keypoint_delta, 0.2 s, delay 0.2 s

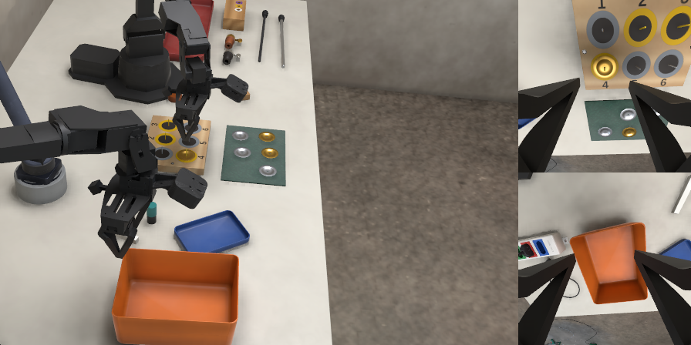R -133 736 718, -3 100 -6, 15 6 99, 66. L -69 818 1137, -2 100 0, 13 0 99, 55. Camera 913, 6 63 77, 100 -10 0

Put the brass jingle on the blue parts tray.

R499500492499499499499499499 L499531499500500507500501497
